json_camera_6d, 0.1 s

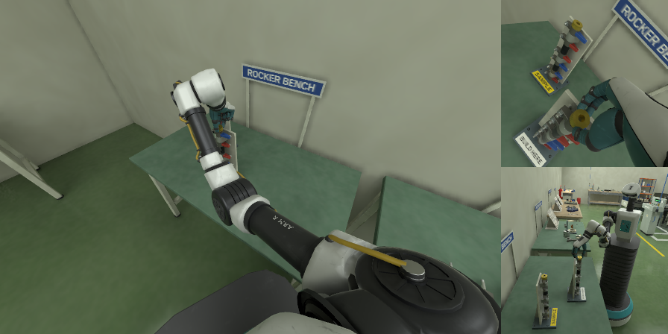R -124 -158 658, -11 68 73, 20 -70 68, 24, tips 16 28 124, 23 68 125, 6 66 124, -10 43 56, -22 42 51. Base. Head -26 44. Camera 703, 2 -70 -72
{"arm": {"position": [-0.124, -0.158, 0.658], "rotation": [-0.973, -0.222, 0.061, 0.202, -0.700, 0.685], "gripper": 0.024, "thumb": [0.016, 0.028, 0.124], "index": [0.023, 0.068, 0.125], "middle": [0.006, 0.066, 0.124], "ring": [-0.010, 0.043, 0.056], "little": [-0.022, 0.042, 0.051]}, "base": [0.000, 0.000, 0.000], "head": [-0.459, 0.762]}

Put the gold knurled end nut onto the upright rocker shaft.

{"arm": {"position": [-0.125, -0.156, 0.658], "rotation": [-0.811, -0.492, 0.316, 0.576, -0.576, 0.580], "gripper": 0.009, "thumb": [0.018, 0.048, 0.118], "index": [0.021, 0.055, 0.122], "middle": [0.006, 0.056, 0.122], "ring": [-0.011, 0.043, 0.056], "little": [-0.022, 0.042, 0.051]}, "base": [0.000, 0.000, 0.000], "head": [-0.457, 0.762]}
